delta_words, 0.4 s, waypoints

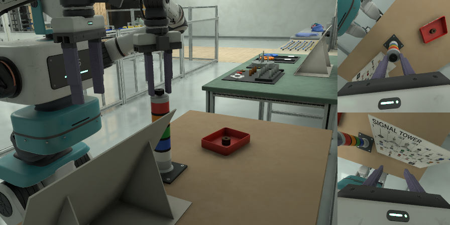R -186 176 663, 0 100 0, -30 0 -95, 76. L -35 231 874, 0 100 0, 90 0 44, 43. Base. Camera 1265, -1 33 95, 100 4 0

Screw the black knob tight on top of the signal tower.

R right 0 L up 1 away 1 ccw 49 close 8 B500500500
